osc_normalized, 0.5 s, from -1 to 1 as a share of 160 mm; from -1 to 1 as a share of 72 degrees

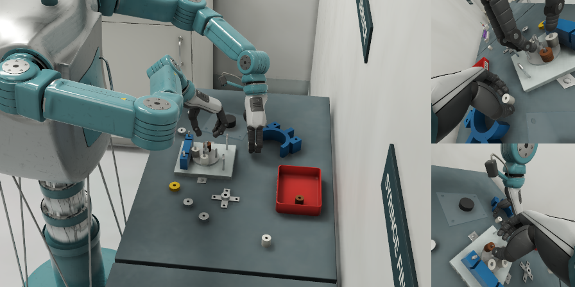R 420 29 83, 0 0 -100, 98 21 0, 28, tips 15 25 124, 24 68 125, 7 68 125. L 540 71 22, 0 0 -100, -26 97 0, 31, tips 15 -24 124, 23 -70 125, 7 -70 125. Base. Camera 600 -1296 1062, -9 79 -61, 99 12 0

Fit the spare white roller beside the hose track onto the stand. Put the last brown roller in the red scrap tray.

[-0.001, -0.003, -0.215, 0.000, 0.000, 0.000, 0.42, 0.000, 0.000, 0.000, 0.000, 0.000, 0.000, 0.000, 0.000, 0.000, 0.000, 0.000, 0.000, 0.000, 0.000, 0.000, 0.35, 0.000, 0.000, 0.000, 0.000, 0.000, 0.000, 0.000, 0.000, 0.000, 0.000, 0.000, 0.000]
